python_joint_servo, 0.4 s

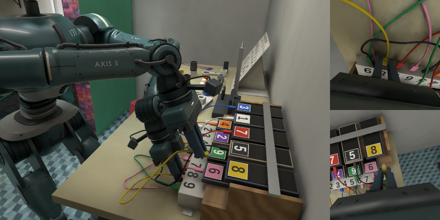R joints 101 17 -99 71 85 -69 43, 628 -56 189, 41 9 -91, 23 -97 1, 11. L joints 87 8 -104 79 65 -75 91, 551 2 39, 40 9 -91, -23 97 0, 15. Torso joints 351. Base. Camera 789 -468 503, -47 76 -45, 85 52 1
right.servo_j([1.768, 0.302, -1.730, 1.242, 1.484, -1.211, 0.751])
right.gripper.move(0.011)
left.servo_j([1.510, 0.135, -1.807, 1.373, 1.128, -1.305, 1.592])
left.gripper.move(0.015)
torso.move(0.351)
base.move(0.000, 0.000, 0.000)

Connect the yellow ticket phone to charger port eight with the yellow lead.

right.servo_j([1.783, 0.300, -1.752, 1.241, 1.505, -1.199, 0.750])
right.gripper.move(0.000)
left.servo_j([1.534, 0.141, -1.836, 1.406, 1.121, -1.285, 1.632])
left.gripper.move(0.028)
torso.move(0.350)
